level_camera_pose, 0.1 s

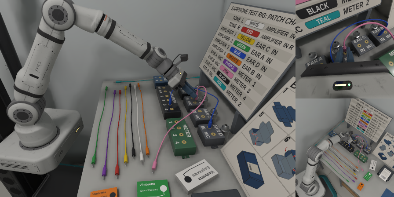R 191 403 676, 72 65 -25, -32 -1 -95, 10. Camera 1281, -1 53 85, 100 1 0
R548601419572565475468499405010

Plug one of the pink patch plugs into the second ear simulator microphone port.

R547601419572565475468499405000
